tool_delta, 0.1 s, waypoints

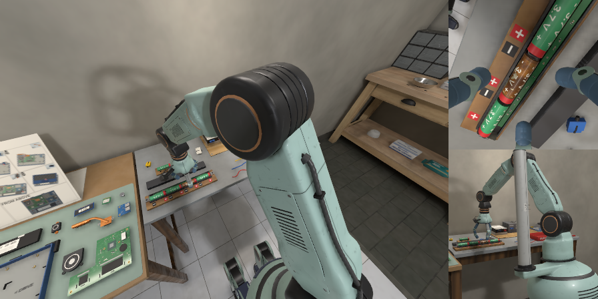R -161 567 355, 1 100 0, -45 0 89, 72, tips 0 -43 147, 38 22 147, -38 22 147. Camera 625, 0 73 68, 100 0 0

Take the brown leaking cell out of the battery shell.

R499502500500500500493t500504495i495497493m505497493
